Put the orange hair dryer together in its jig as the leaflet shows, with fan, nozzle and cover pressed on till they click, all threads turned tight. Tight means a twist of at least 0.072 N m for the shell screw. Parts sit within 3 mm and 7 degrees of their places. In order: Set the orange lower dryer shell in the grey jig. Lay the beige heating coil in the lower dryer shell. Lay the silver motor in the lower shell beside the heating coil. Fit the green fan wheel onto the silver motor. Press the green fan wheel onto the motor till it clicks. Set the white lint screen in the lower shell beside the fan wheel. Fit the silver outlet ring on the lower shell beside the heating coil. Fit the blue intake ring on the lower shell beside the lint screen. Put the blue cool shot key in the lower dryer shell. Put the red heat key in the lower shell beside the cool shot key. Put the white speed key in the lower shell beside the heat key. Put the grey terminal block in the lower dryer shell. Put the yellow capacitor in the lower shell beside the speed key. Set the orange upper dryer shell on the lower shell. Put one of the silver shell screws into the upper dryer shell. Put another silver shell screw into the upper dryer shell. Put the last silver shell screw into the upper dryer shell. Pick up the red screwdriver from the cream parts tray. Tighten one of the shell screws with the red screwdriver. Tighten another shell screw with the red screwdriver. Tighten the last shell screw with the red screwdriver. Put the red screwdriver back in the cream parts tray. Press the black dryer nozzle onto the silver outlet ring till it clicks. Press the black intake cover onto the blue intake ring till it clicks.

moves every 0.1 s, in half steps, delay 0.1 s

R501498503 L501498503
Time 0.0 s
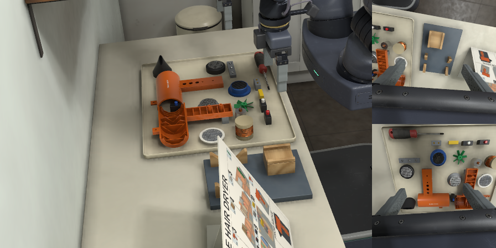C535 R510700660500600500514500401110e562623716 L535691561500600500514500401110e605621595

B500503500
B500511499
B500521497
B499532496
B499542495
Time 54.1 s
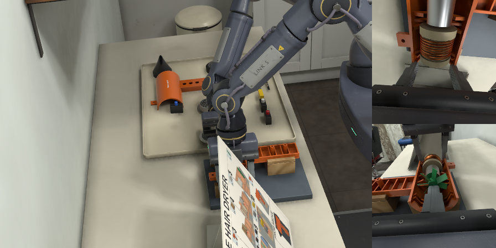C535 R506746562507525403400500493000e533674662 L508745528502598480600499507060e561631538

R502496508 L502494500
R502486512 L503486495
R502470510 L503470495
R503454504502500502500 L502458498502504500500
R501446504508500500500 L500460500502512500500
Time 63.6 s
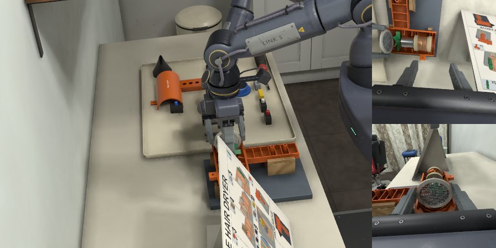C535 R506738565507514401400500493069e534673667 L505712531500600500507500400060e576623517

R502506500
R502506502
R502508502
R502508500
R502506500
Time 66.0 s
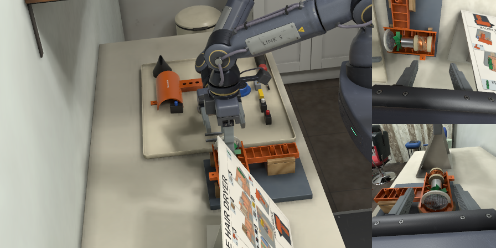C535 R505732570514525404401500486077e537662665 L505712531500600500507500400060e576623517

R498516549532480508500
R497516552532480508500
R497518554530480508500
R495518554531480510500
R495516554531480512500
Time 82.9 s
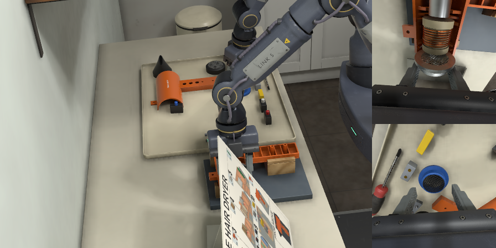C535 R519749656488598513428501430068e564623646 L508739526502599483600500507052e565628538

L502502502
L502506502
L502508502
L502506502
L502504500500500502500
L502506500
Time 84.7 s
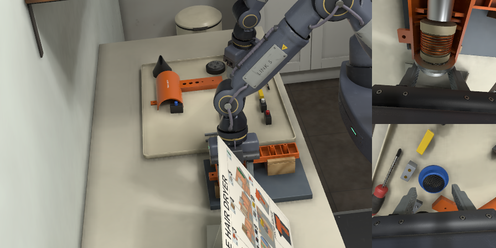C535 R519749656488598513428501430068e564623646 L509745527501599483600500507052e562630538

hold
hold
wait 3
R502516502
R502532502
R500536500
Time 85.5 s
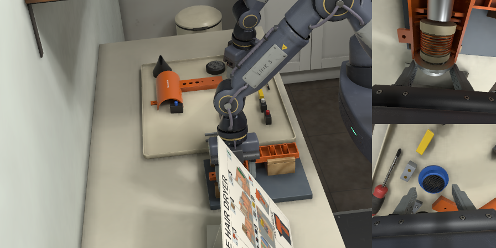C535 R519750656488598513428501430068e563624645 L509744527501599483600500507062e562630538

R500530500
R502518500
hold
hold
R502498500500500502481
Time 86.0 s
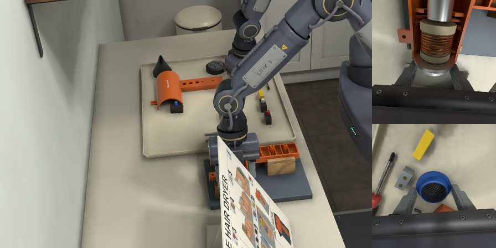C535 R519757656488598513428501430068e558628644 L508744527501599483600500507062e562630538

hold
hold
hold
hold
hold
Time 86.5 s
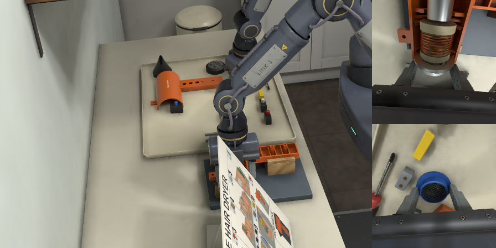C535 R519757656488598513428500430053e558628644 L509744527501599483600500507062e562630538

hold
hold
R501478496497502496500 L502476500
R501462487495504495500 L502452500
R501464473490506492500 L504440499500504500500
R498476460485508487500 L508442498500512500500
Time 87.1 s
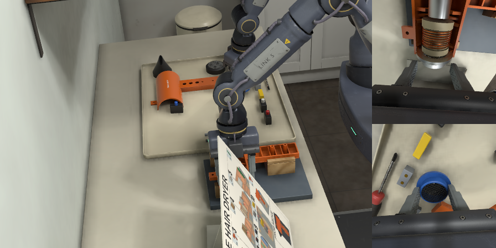C535 R519752654490599511427500432053e561625646 L509738527501599483600500507062e565628538

R496482450478512482500 L511458496500520500500
R496480440473514479500 L516472497500526500527
R497478435473514479500 L520482496500532500500
R496478433473516479500 L519484494500538500500
R496478433472516481500 L521488492498538500500
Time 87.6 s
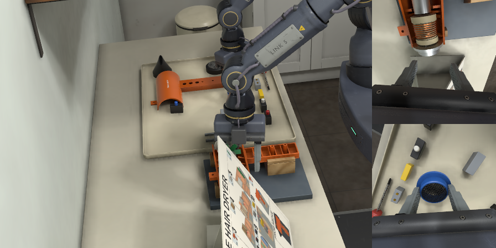C535 R517747639508599490419500441053e561626652 L512729526497599483599500484062e573621534

R494478432470516482500 L521488494498538500500
R494478434470516482500 L522488495500538500500
R492476434470516482500 L521488494500538500500
R492476432468516484500 L523488493500540500500
R492476434468514486500 L522488495500538500500
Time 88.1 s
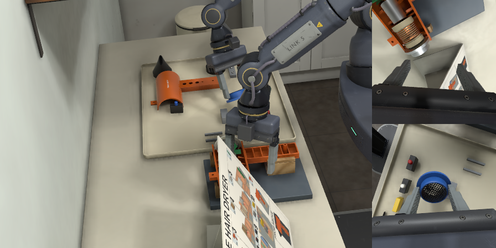C535 R515741621521590461411501454053e556631656 L517726524491598485586500450089e581618528

R492474434468514486500 L522488495500538500500
R492474432467516487500 L522488495498540500500
R490474435467516489500 L521488494498538500500
R490472435467516489500 L522488495500538500500
R490472433467516489500 L522488495500538500500
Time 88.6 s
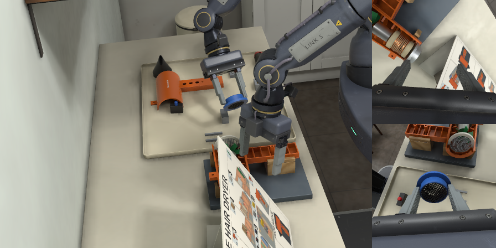C535 R512734603524571434406500466053e552637660 L523723523486598488563500422089e590615522

R488474435465516491500 L522488495500538500500
R489472437466516493500 L523488495500538500500
R489472437466516493500 L522488495500538500500
R489472437466516493500 L522488495500538500500
R487472437466516493500 L522486495500538500500
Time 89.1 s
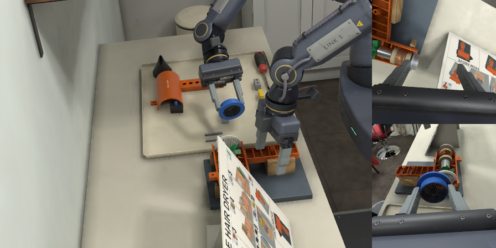C535 R509727586517545412402500480053e547644664 L528720521482598494531500405089e598614516

R488472443469514496500 L523488495500538500500
R489478449471512498500 L523488495500540502500
R492500461477510499500 L523488495500540502500
R494524473483508497500 L524488497500540500500
R499548486489504498500 L522488497500538500500
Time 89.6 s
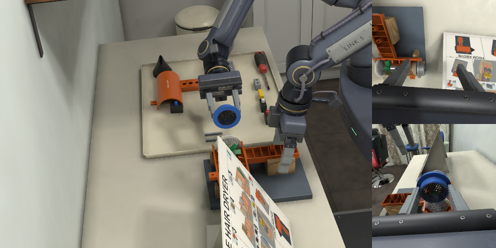C535 R506724572508521403400500491053e542654667 L534717520481598501496500400089e607613513

R501562496496502501500 L523488495500538500500
R502556500 L524488497500538500500
R502542500 L524488497500538500500
R502524502 L523488495500540500500
R502508502 L523488495500540500500
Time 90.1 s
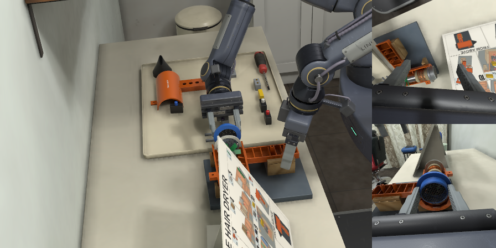C535 R505737571507518402400500493053e536667667 L539714519482598508461500408089e614613511

L524486497500540502500
L526488497500538502500
L525488495500538500500
L523488495500538500500
L522488495500538500500
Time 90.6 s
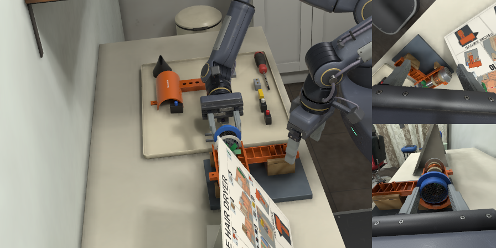C535 R506738571507518402400500493053e536668667 L545711518485598514431500428089e621613511

L522490497500534500500
L518492498500526500500
L512494498500518500500
L506496499
hold
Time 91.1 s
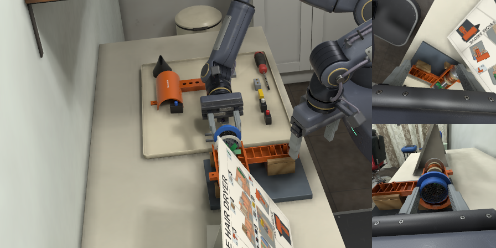C535 R506738571507518402400500493053e536668667 L549710517489598518415500447089e624613511

hold
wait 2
R500502500
R500506498
R502506498
R502506500
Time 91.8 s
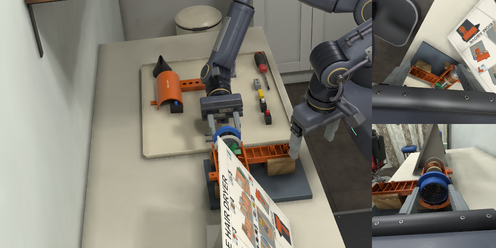C535 R505739571507518402400500493053e536669667 L549710517489598518415500447089e624613511

R500506500
R502498500
hold
hold
hold
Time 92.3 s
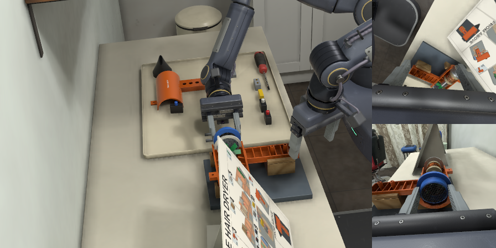C535 R505739571507518402400500493053e535669666 L549710517489598518415500447089e624613511

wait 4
R500500502
R500502502
R502504502
R502506502500502500500
R500508502
R500498500500500500500
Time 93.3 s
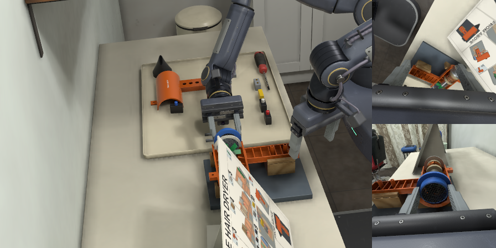C535 R505740571506518402400500493053e535670667 L550710517489598518415500447089e624613511

R502492500
hold
hold
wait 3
R502502500
R502504500
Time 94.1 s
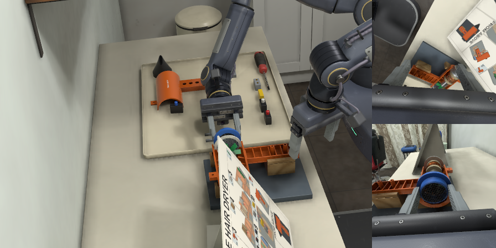C535 R505740571507518402400500493053e535670667 L549710517489598518415500447089e624613511

R500506500
R500506502
R502506502
R502508500
R502510500
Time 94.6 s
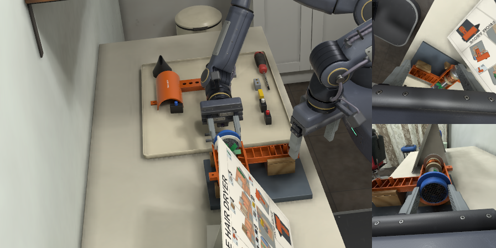C535 R505742571507518402400500493053e535671666 L549710517489598518415500447089e624613511

R502508500
R502504502
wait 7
R502500502500500500511
hold
hold
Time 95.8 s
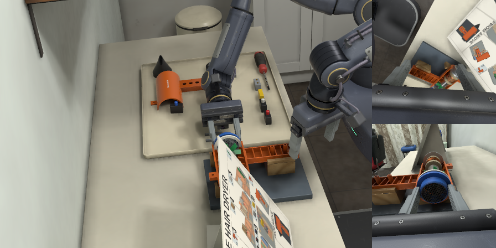C535 R505743571507518402400500493053e534673666 L549710517489598518415500447089e624613511

hold
hold
hold
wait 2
R502476502
R500454502
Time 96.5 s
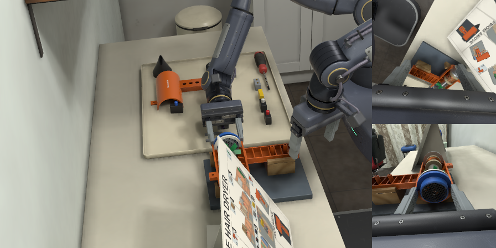C535 R505744571507518402400500493064e534673666 L549710517489598518415500447089e624613511

R499438504504500499500
R496442509508502500500
R490464520515502501500
R482488532521502502500
R476506542527502503500
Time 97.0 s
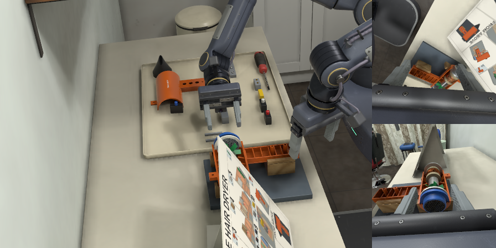C535 R504731573506524403400500494064e539660667 L550710517489598518415500447089e624613511

R471514549531502502484
R471516555535502503500
R469516558537504502500
R467514558539504502500
R469516558539504500500
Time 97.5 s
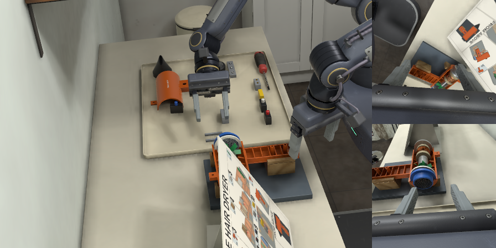C535 R496735586503551414400500497064e543649662 L549710517489598517415500447089e624613511

R469516558537502500500
R470514559539502500500
R470514559539504502500
R470512559537504502500
R468514562537504500500
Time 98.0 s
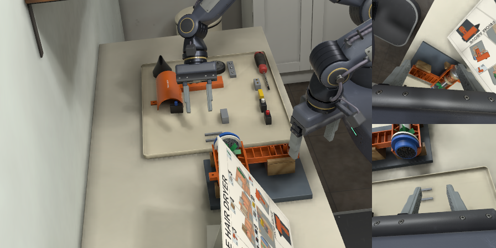C535 R487739602501577437400500499048e545642652 L549710517489598517415500447089e624613511

R468514562539502500500
R470512559539502500500
R470510561539504500500
R470510561538504498500
R470510561536504499500
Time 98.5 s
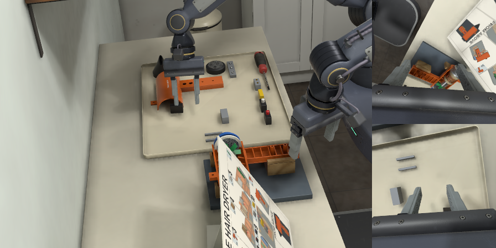C535 R479742618499594467400500502048e544643641 L549710517489598517415500447089e624613511

R473510557535502499500
R476508552531502500500
R482504539525502501500
R487502527518502500500
R495500513
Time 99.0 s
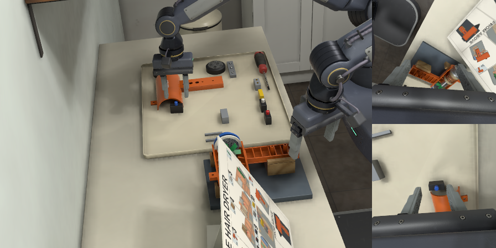C535 R471745632500600496400500505048e540649632 L549710517489598517415500447089e624613511

hold
hold
hold
R502514502
R502528502
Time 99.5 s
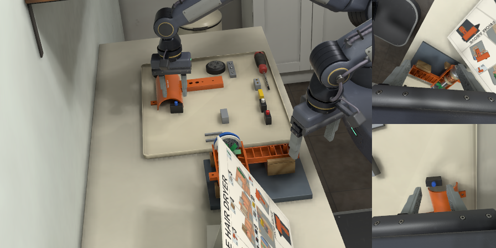C535 R470745634500600500400500505048e540650631 L549710517489598518415500447089e624613511

R502538500
R502538500
R502532502
R502526502
R502514500
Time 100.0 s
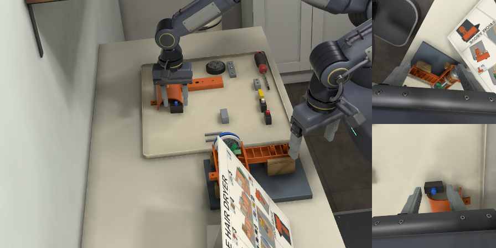C535 R471754634500600500400500505048e537654631 L549710517489598518415500447089e624613511

hold
hold
R502498500500500500485
hold
hold
hold
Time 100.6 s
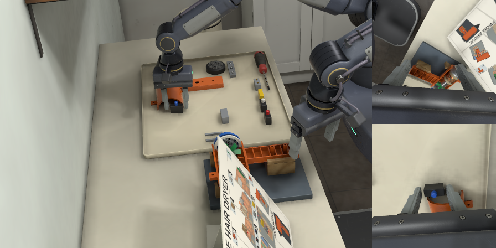C535 R471756634500600500400500505046e537655631 L549710517489598518415500447089e624613511

hold
hold
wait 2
R502474502
R502450502
R504434497500498500500
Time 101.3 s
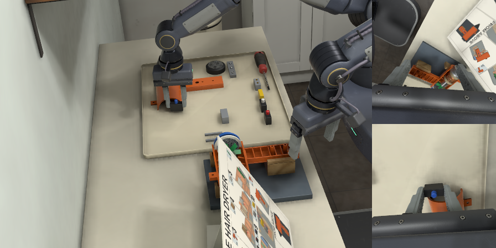C535 R471753634500600500400500505037e537654631 L549710517489598518415500447089e624613511

R509434492500494500500
R516446478500486500500
R524466466500478500500
R531478453500468500500
R538482445500464500500
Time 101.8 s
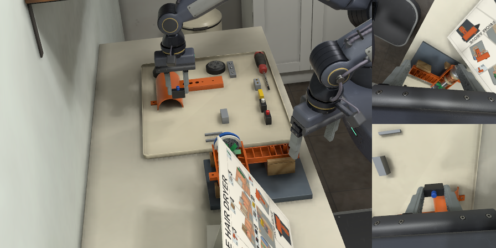C535 R474740628500600500400500493037e543645630 L549710517489598518415500447089e624613511

R540482438500462500500
R541482440500462498500
R541482440500460498500
R541482440500460500500
R541482440500462500500
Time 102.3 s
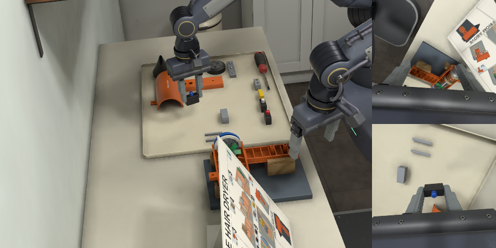C535 R484735612500600500409500458037e550637625 L549710517489598518415500447089e624613511

R541482440500462500500
R540482438500462500500
R539482443500462500500
R541484440500460498500
R539482441500462500500
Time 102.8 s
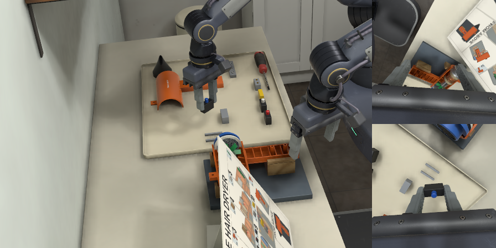C535 R495731596500600500430500429037e557632621 L549710517489598518415500447089e624613511

R540482438498462500500
R541482440498460500500
R541482442500460500500
R541484440500462500500
R539488443500462500500
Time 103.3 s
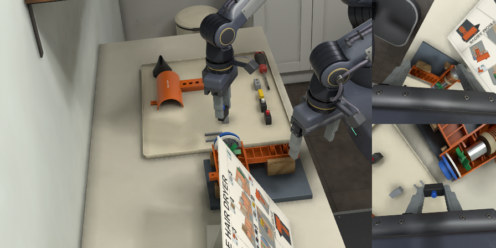C535 R505726579500600500461500408037e562629617 L549710517489598518415500447089e624613511

R541494440500462500500
R541502440500462500500
R539508443500462500500
R533510450500466500500
R530516457498472500500
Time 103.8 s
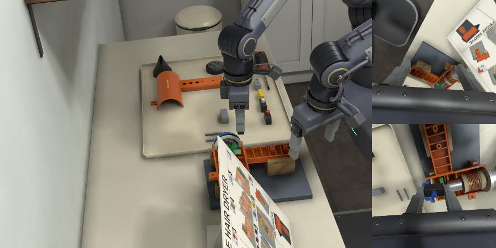C535 R515727564500600500495500400037e564629611 L549710517489598518415500447089e624613511

R521530473498482500500
R514544487500490498500
R505544497500496500500
R502540500
R500522502
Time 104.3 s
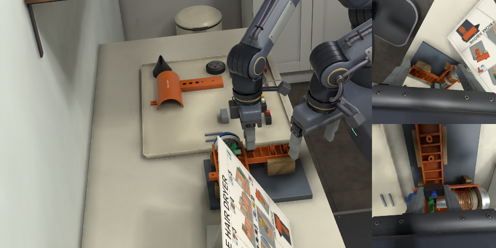C535 R519736558500600500507500400037e563633606 L549710517489598518415500447089e624613511

hold
hold
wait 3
R502502502
R502506502
R503508504
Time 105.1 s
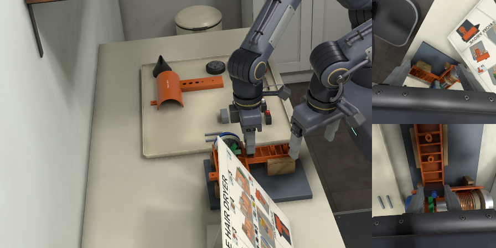C535 R519739558500600500507500400037e562634605 L549710517489598518415500447089e624613511

R501506504
R500506502
R502506502
R502506502
R502508502
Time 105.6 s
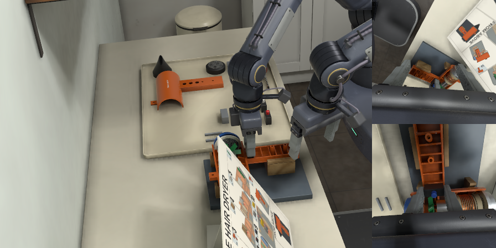C535 R519741558500600500507500400037e561635605 L549710517489598518415500447089e624613511

R500508502
R500508502
R502504502
hold
R502498502
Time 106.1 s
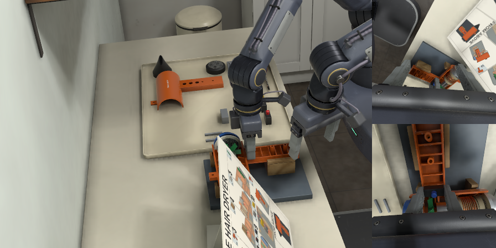C535 R519743558500600500507500400037e561636604 L549710517489598518415500447089e624613511

hold
R500498502500500500510
R500498502500500500509
hold
hold
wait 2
